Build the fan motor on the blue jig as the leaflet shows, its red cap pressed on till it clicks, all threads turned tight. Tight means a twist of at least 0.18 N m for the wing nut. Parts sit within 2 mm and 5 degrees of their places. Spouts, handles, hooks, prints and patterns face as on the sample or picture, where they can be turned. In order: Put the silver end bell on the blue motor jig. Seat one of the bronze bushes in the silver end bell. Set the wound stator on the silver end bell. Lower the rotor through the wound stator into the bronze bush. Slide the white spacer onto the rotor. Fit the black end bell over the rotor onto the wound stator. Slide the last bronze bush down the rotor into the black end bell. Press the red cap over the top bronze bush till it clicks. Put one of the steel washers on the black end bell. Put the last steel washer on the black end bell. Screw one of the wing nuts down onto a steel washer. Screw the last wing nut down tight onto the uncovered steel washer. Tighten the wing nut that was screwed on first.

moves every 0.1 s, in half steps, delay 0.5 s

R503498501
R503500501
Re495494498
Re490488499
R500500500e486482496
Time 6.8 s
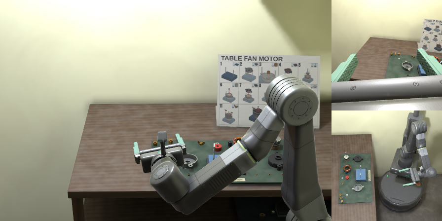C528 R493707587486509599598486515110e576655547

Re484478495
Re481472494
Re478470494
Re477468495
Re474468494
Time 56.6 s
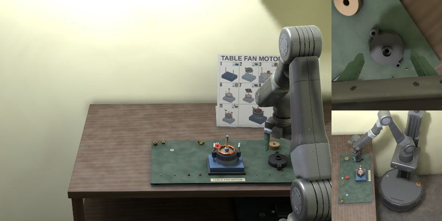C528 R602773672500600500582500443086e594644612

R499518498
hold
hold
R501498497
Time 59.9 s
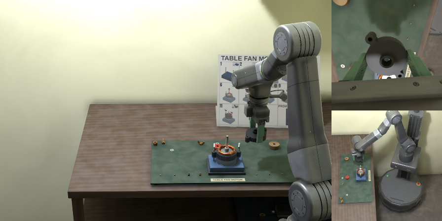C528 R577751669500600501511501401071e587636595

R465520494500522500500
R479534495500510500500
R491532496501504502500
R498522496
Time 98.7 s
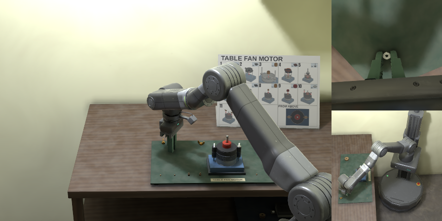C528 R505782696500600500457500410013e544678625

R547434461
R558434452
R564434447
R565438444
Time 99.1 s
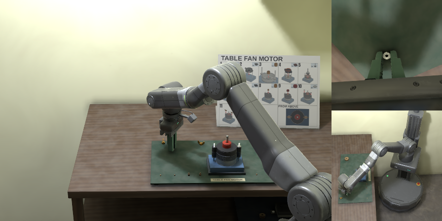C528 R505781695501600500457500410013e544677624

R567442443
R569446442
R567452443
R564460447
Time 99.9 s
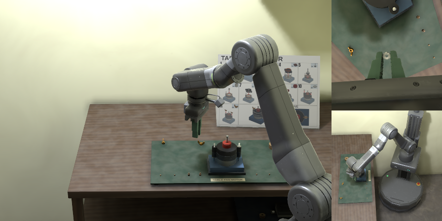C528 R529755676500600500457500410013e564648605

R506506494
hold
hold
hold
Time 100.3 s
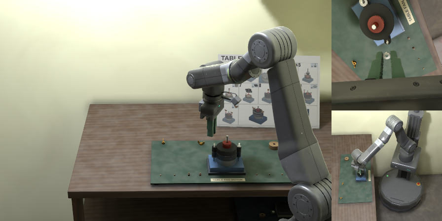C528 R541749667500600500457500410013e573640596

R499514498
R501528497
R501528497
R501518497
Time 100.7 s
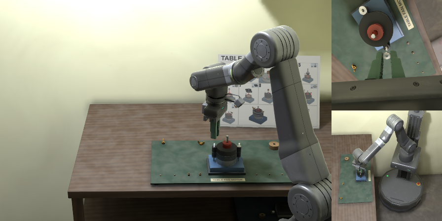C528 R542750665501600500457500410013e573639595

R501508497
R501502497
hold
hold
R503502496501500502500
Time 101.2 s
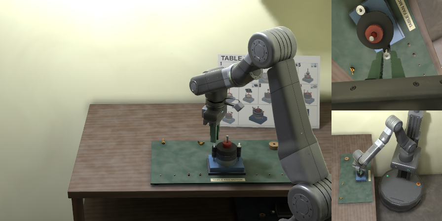C528 R542754665501600500457500410013e572641597

R503508496
R502512499
R502514499
R501514497
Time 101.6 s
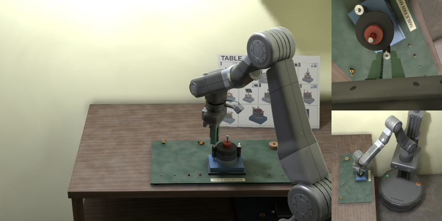C528 R542756665500600500457500410013e571641597

R501510497
R501506497
hold
hold
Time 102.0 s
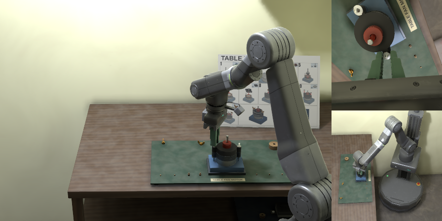C528 R542758665500600500457500410013e571642598

R501500497503500501510
R501500497503500501509
R501500497500500500500
hold
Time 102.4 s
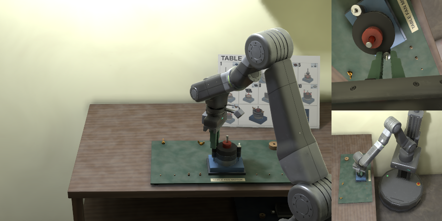C528 R542760665500600500457500410013e570642599

R501492497
R501476497
R499466503
R498466513
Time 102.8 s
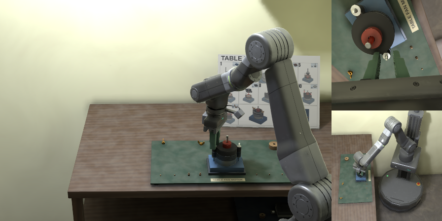C528 R542760665499600501457501410023e571642599

R495474528500498500500
R490488549
R485508568500498500503
R482526580500496500500
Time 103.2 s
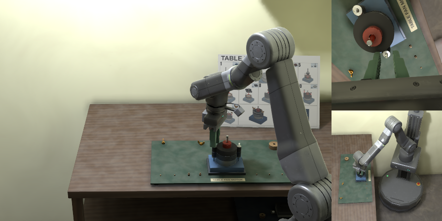C528 R542757665500600501457500410022e571642598

R483536585500496500504
R482544583
R483548578503496501500
R485550572503496501500
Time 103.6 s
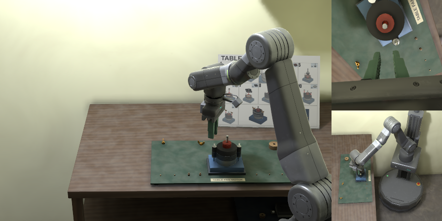C528 R541753674500600500458500409022e571643600

R487548560
R492546543
R496536525
R498524513500498500500
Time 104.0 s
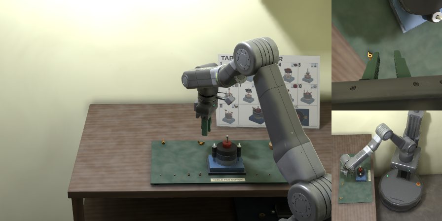C528 R536762692500600500460500408026e565654615

R499512503
R500504500
hold
R501498497
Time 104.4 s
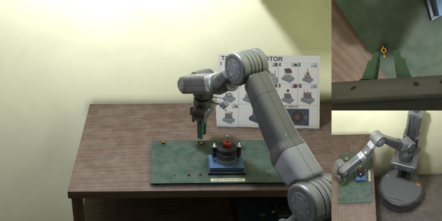C528 R534771704500600500462500408026e560667627

hold
R501506497
R502520499
R502528499502502499500
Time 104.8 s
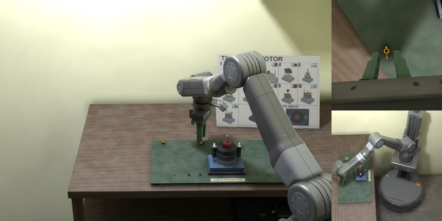C528 R533775706500600500463500407026e559670629

R501526497
R501516497
R502506499501500502500
hold
R501496497
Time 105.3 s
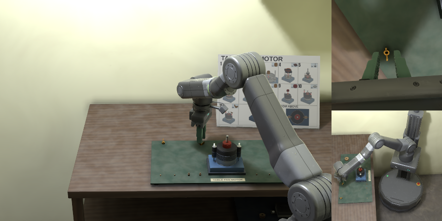C528 R533777706500600500463500407026e559671630

R501496497500500500474
hold
R501498497
hold
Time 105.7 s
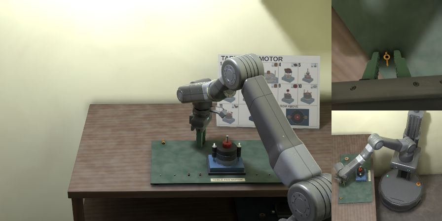C528 R534782706500600501462501408026e558673631

hold
hold
hold
hold
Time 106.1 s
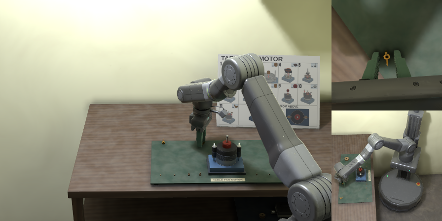C528 R534781706500600501462501408023e558673631

R503480494500498500500
R508462489500492500500
R517448477500476500500
R526444465500460500500
R533442457500446500500
R537448450500438500500
R539454447499436498500
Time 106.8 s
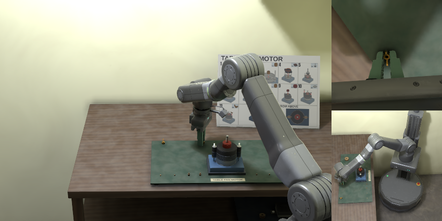C528 R534781706500600501462500408011e559672630

R540456444499436498500
R542458443500436500500
R543462442500436500500
R545466441499436498500
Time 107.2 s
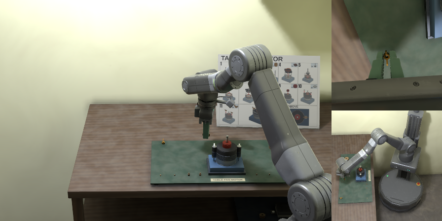C528 R539769699499600501489501401011e564662623

R545468441499438498500
R543472442500440500500
R542476443500444500500
R539484447500454500500
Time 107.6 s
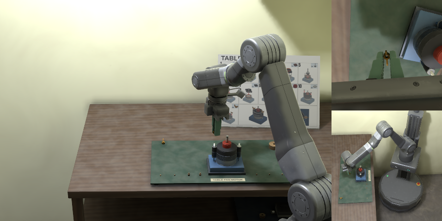C528 R546761689500600500531501405011e570650613

R534494454500468500500
R524504469499482498500
R513510482
R504508491500498500500
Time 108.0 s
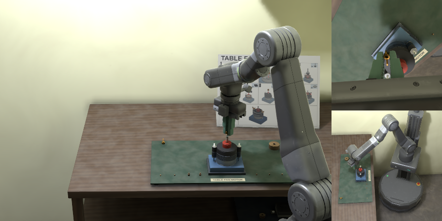C528 R557753675500600500575501433011e578641602

hold
hold
R500514500
R502528499
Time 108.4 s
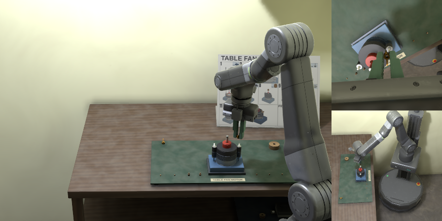C528 R564751666500600500589500455011e582637594

R502528499
R501516497
R501508497
hold
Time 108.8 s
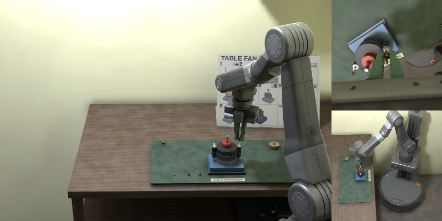C528 R564753665500600500590500456011e582637594

hold
R501502497500544500500
R501502497500588500500
R501502497500606500500
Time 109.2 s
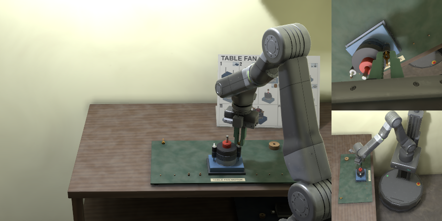C528 R564758665500600500590500455011e581638597

R501502497500608500500
R501502497500608500500
R501502497500606500500
R501502497500606500500
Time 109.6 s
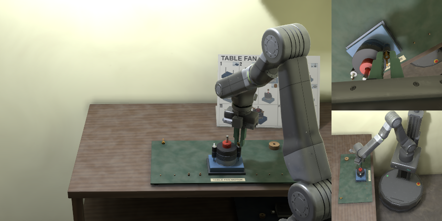C528 R564758665500600500583500445011e581638597

R501502497500608500500
R501502497500608500500
R501500497500608500500
R501500497500606500500
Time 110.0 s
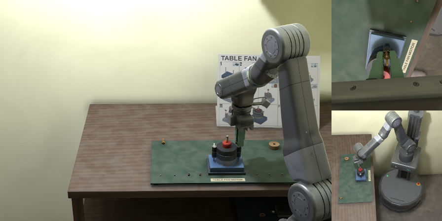C528 R564758665500600500520500402011e581638597

R501500497500606500500
R501500497500606500500
R501500497501606502500
R501500497501606502500
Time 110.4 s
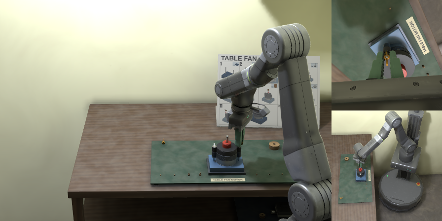C528 R564758665500600500444500417011e581638597

R501500497500606500500
R501500497500606500500
R501500497500606500500
R501500497500606500500
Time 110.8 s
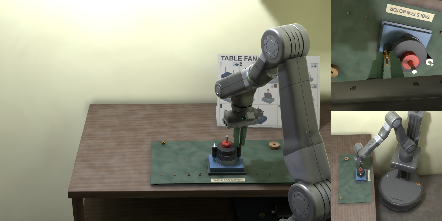C528 R564758665500600500402500482011e581639597

R501500497501606502500
R501500497501606502500
R501500497500606500500
R501500497500606500500
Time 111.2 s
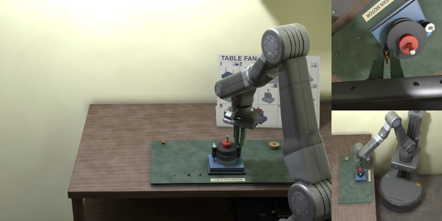C528 R564758665500600500418500557011e581639597

R501500497500606500500
R501500497500606500500
R501500497500598500500
R501500497500562500500
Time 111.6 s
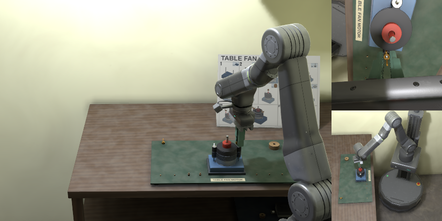C528 R564758665500600500483500599011e581638597

R501500497500524500500
hold
hold
R501500497500498500521
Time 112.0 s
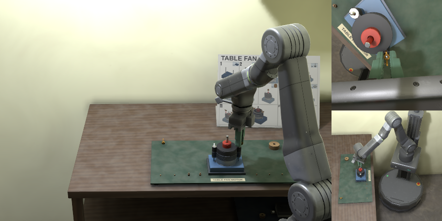C528 R564758665500600500558500581011e581639597

hold
R501500497500500500500
hold
hold
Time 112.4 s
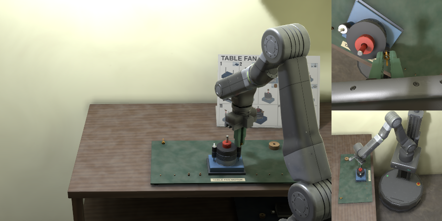C528 R564758665500600500579500562011e581639597

hold
R499498498500492500500
R499498498500454500500
R501498497500412500500
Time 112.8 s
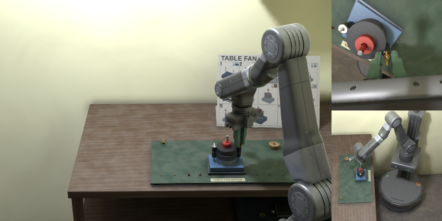C528 R564758665500600500578500562017e581639597

R501498497500392500500
R501498497500388500500
R499498498500388500500
R501500497500388500500
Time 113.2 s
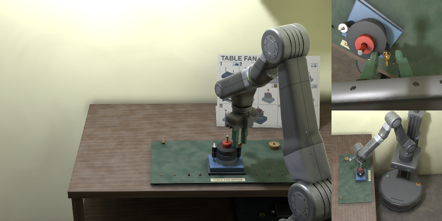C528 R564758665500600500574500567032e581639598

R501500497501388502500
R501498497500388500500
R501498497500388500500
R499498498500388500500
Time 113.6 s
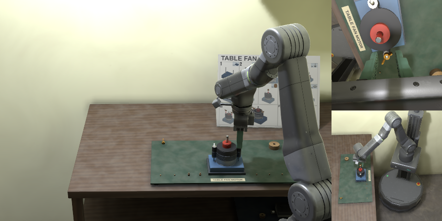C528 R564758665500600500504500600032e581639598

R502498499500390500500
R501498497500390500500
R501500497500388500500
R499500498500388500500
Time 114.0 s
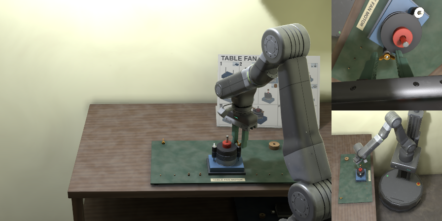C528 R564758665500600500429500570032e581639597

R499498498500388500500
R501498497500388500500
R501498497502388499500
R501498497502388499500
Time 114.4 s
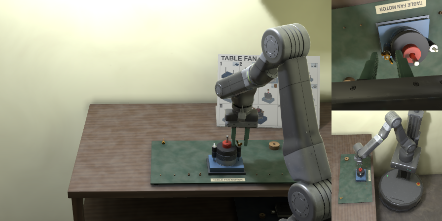C528 R565758665500600500400500494032e581639598

R501498497500388500500
R501498497500388500500
R501500497500388500500
R501500497500388500500
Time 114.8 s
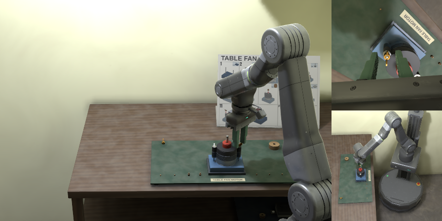C528 R564758666500600500437500422032e581639598

R499498498500390500500
R499498498500390500500
R501498497500388500500
R501498497500388500500
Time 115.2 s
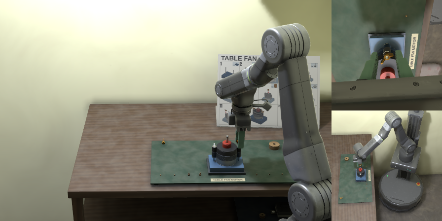C528 R564758665500600500516500401032e581639598

R501498497500388500500
R501498497501396502500
R501500497501434502500
hold
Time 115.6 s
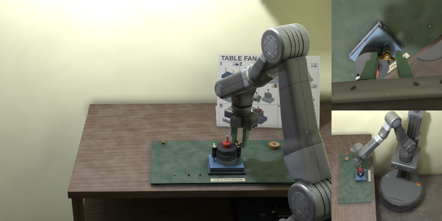C528 R564758666500600500584500445032e581639598

hold
R499498498502500499468
hold
R501500497500500500500
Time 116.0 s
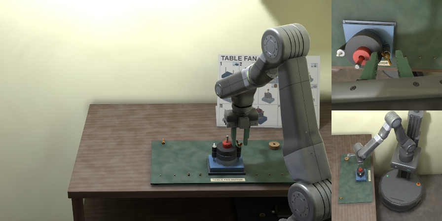C528 R564758665500600500599500514032e581639598

R501500497
hold
hold
R501500497500508500500
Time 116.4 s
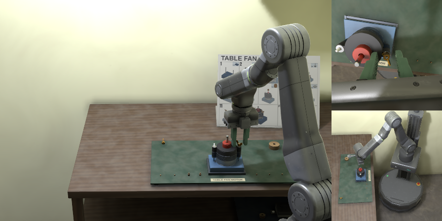C528 R564758666500600500597500524032e581639598

R501500497500546500500
R501500497500588500500
R501500497500608500500
R501500497500612500500
R501500497500612500500
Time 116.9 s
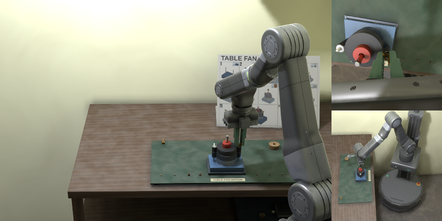C528 R564758666500600500597500523010e581639598

R501500497500612500500
R501500497500612500500
R501500497500612500500
R501500497501612502500
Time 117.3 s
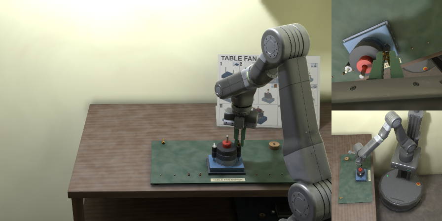C528 R564758666500600500592500461010e581639598

R499500498501612502500
R499500498500612500500
R499500498500610500500
R499500498500610500500
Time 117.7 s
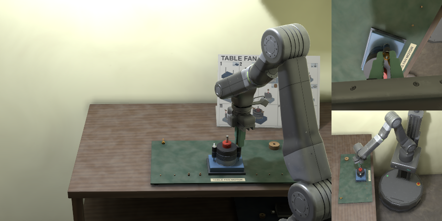C528 R564759665500600500532500405010e581639598

R499500498500612500500
R500500500500612500500
R500500500500612500500
R500500500500612500500
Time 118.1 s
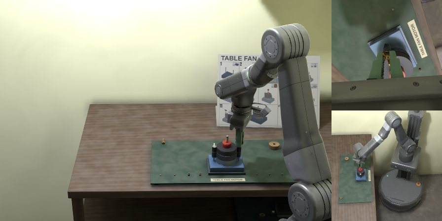C528 R564759665500600500451500413010e581639598

R502500499500612500500
R502500499500612500500
R502500499500612500500
R502498499502612499500
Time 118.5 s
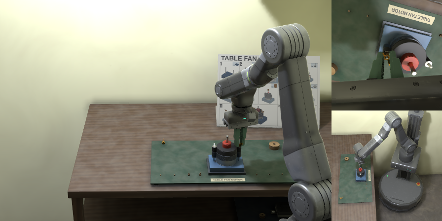C528 R564759665500600500403500477010e581639598

R502498499502612499500
R502498499500612500500
R502498499500612500500
R502498499500612500500
